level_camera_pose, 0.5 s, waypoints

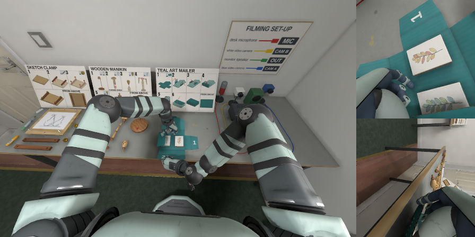R -37 634 227, 0 76 65, -100 -1 1, 60, tips 14 -11 103, 13 87 104, 5 36 63, -8 34 55. L -62 637 379, -44 87 -25, -76 -50 -42, 42, tips 12 -2 99, 12 -78 99, 5 -37 62, -8 -34 56. Base. Camera 664, 0 78 63, 100 0 0
R491658307500576565400499501060t500500500i500500500m500500500r500500500 L485659345456587475424450458042t500500500i500500500m500500500r500500500 B500500500

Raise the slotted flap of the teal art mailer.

R491650318500572569400499501061t499501500i500502500m500500499r500499500 L484661345456586475424450458052i499481497m499500501r500500499
